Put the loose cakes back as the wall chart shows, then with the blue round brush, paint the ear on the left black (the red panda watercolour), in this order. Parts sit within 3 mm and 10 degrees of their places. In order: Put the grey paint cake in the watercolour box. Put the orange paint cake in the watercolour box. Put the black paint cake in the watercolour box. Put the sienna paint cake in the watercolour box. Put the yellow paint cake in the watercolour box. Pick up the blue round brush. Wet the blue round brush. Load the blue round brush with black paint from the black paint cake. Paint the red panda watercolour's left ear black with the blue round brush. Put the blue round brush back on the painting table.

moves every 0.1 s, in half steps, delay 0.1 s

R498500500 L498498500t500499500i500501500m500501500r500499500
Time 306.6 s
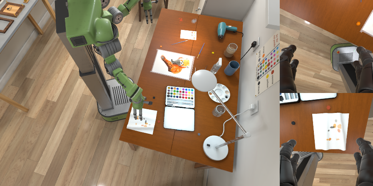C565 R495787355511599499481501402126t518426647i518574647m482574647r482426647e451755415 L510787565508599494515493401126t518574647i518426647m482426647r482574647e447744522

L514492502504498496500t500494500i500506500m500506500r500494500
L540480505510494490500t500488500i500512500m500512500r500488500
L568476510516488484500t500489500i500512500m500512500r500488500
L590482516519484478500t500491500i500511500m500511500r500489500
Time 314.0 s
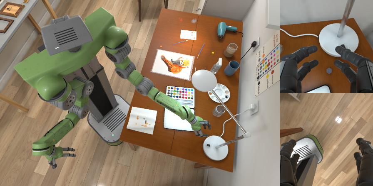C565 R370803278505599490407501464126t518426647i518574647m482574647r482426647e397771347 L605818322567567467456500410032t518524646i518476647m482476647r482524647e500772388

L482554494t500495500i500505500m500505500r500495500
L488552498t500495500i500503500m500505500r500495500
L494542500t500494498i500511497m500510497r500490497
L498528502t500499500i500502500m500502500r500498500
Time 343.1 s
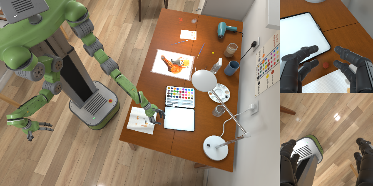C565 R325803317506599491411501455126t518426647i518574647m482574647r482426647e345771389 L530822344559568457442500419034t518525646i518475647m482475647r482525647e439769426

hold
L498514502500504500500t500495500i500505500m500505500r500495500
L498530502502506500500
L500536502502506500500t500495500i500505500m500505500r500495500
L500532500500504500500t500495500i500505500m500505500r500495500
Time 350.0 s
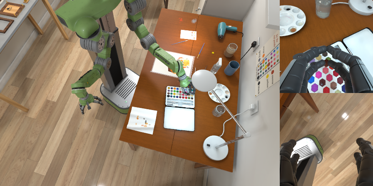C565 R407803364506599491411501455126t518426647i518574647m482574647r482426647e427771436 L585818397549573451440488421000t518507646i518494646m482490647r482511647e505775487

L436528515496500510500
L460530511498500508500
L478528507
L490516502
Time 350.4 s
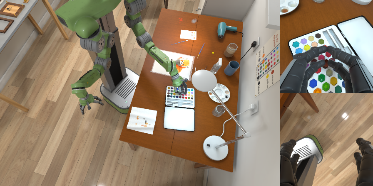C565 R407803364506599491411501455126t518426647i518574647m482574647r482426647e427771436 L575824399545575451441483421000t518507646i518494646m482490647r482511647e501777492

hold
hold
L498502502498498500500
L498504502
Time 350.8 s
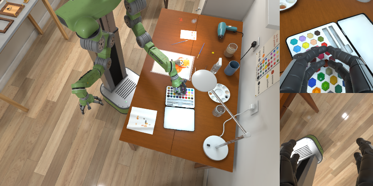C565 R407803364506599491411501455126t518426647i518574647m482574647r482426647e427771436 L575825399545574450441483421000t518507646i518494646m482490647r482511647e500777492

L498504502500498500500
L500504502
L500502504
hold
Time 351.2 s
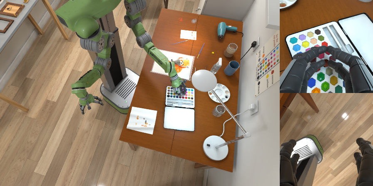C565 R407803364506599491411501455126t518426647i518574647m482574647r482426647e427771436 L575826399545574451442483420000t518507646i518494646m482490647r482511647e500778492

L502498506i500503498
hold
L500500504
L500500502504500498500
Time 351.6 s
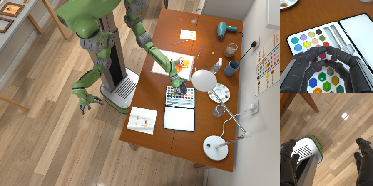C565 R407803364506599491411501455126t518426647i518574647m482574647r482426647e427771436 L575826400545574451442483421000t518507646i518494646m482490647r482511647e500778492

L498500500508500496500m500506498
L496500498510500492500r500494498
L496500498508500492500
L496500498506500494500
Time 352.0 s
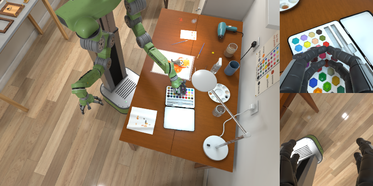C565 R407803364506599491411501455126t518426647i518574647m482574647r482426647e427771436 L575827400549575456441491420000t518507646i518494646m482491647r482511647e500777491

L498500500504500498500
L498498500
hold
Li500504499
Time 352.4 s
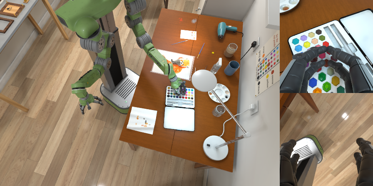C565 R407803364506599491411501455126t518426647i518574647m482574647r482426647e427771436 L575827399549576457441493420000t518507646i518494646m482490647r482511647e500777490

hold
L498500502502500498500t500499499i500502499m500505498r500496498
L496500500508500494500t500507500i500494500m500497499r500503499
L496498498508502494500t500515501i500484501m500488500r500511500
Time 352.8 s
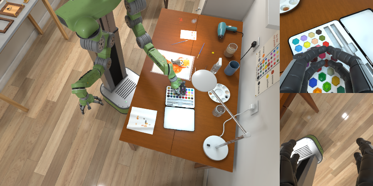C565 R407803364506599491411501455126t518426647i518574647m482574647r482426647e427771436 L575827399551576459441496419000t518509646i518493646m482490647r482511646e500777489

L498496500504502496500t500517500i500481501m500485500r500514500
L508488512t500512500
L523472531500496498500
L543466557500494498500t500501500
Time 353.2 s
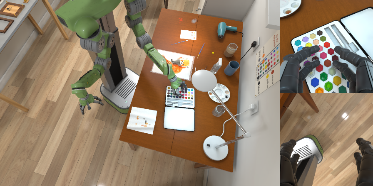C565 R407803364506599491411501455126t518426647i518574647m482574647r482426647e427771436 L577824402553575461441499419034t518526646i518476647m482476647r482524646e500777490

L562470581498494498500
L572478594498492498500
L576486598500492498500
L578488598500492498500
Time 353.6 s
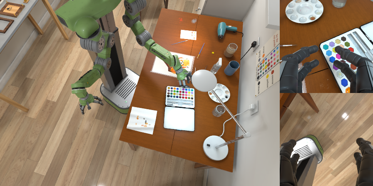C565 R407803364506599491411501455126t518426647i518574647m482574647r482426647e427771436 L592819421555574462445499417035t518525646i518475647m482475647r482525646e501777497

L576490598498492496500
L576492600498490496500
L576496600500490496500
L576496600500490496500
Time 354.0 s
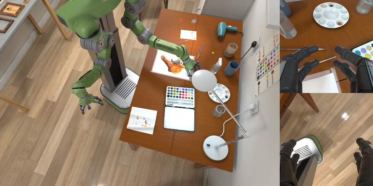C565 R407803364506599491411501455126t518426647i518574647m482574647r482426647e427771436 L609818443559573465450499413035t518525646i518475647m482475647r482525646e504777500

L576496598500492498500
L576498600500492498500
L576500600500490496500
L576500598500490496500
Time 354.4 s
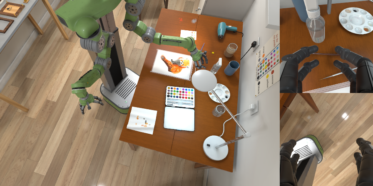C565 R407803364506599491411501455126t518426647i518574647m482574647r482426647e427771436 L626818465562571468456499410035t518525646i518475647m482475647r482525646e512775503

L576498598500492496500
L576500600500492496500
L574504598500490496500
L570504592500490496500
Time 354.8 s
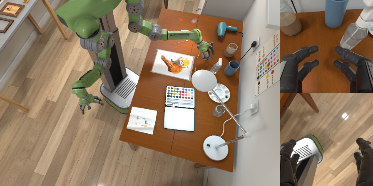C565 R407803364506599491411501455126t518426647i518574647m482574647r482426647e427771436 L643818486566570472461499408035t518525646i518475647m482475647r482525646e525773508

L562506583502492498500
L550508565500494498500
L533512545500496498500
L519510526
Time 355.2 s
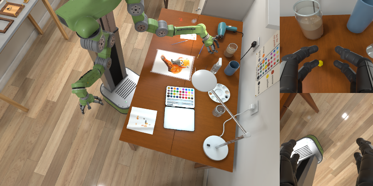C565 R407803364506599491411501455126t518426647i518574647m482574647r482426647e427771436 L655821501568569474465499406035t518525646i518475647m482475647r482525646e536769513

L506504510
hold
hold
hold
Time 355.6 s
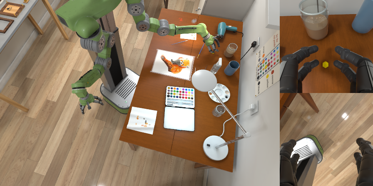C565 R407803364506599491411501455126t518426647i518574647m482574647r482426647e427771436 L656822503568569475465500406035t518525646i518475647m482475647r482525646e537768513

L498498500500498500500
Lt500498500i500503500m500503500r500498500
L500512500t500495500i500505500m500506500r500496500
L500528500500498500500i500505500r500496500
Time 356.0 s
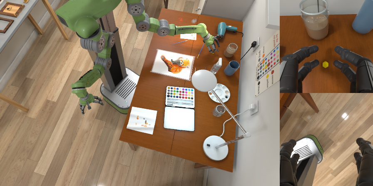C565 R407803364506599491411501455126t518426647i518574647m482574647r482426647e427771436 L656823503568569475466500406031t518523646i518477647m482478647r482524646e537768513

L500536500t500495500i500505500m500506500r500496500
L500532500500498500500t500495500i500506500m500506500r500496500
L500522500t500495500i500506500m500506500r500496500
L498514500t500495500i500506500m500506500r500496500
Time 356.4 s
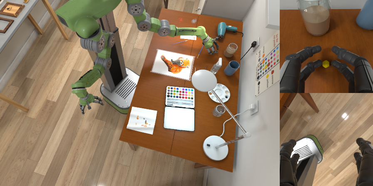C565 R407803364506599491411501455126t518426647i518574647m482574647r482426647e427771436 L657830503568569476467500406018t518517646i518483647m482485647r482519646e539769513

Lt500495500i500506500m500506500r500496500
Lt500495500i500506500m500506500r500496500
Lt500495500i500506499m500506499r500496500
Lt500495500i500506499m500506499r500495500
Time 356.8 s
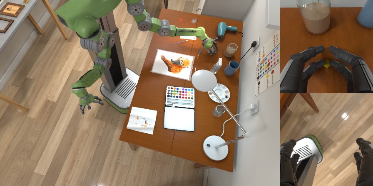C565 R407803364506599491411501455126t518426647i518574647m482574647r482426647e427771436 L657831503568569476467500405005t518511646i518490647m482491647r482515646e539769513

Lt500495500i500505500m500501500r500495500
Lt500495500i500504500m500499500r500495500
Lt500499499i500502499m500504498r500496498
Lt500496497i500507496m500510496r500492496
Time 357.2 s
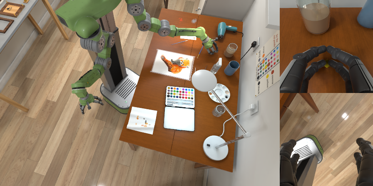C565 R407803364506599491411501455126t518426647i518574647m482574647r482426647e427771436 L656830503568569476467500405000t518507647i518493647m482491647r482512647e539769513

Lt500498498i500504497m500507497r500496497
Lt500498499i500503498r500495498
hold
L498498500i500503499m500506498
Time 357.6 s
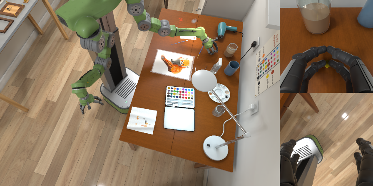C565 R407803364506599491411501455126t518426647i518574647m482574647r482426647e427771436 L657831503568569476467500405000t518507646i518494646m482492647r482513647e539769513

L496492498
L486474486
L471456469500502500500
L451454445498506502500e450520481
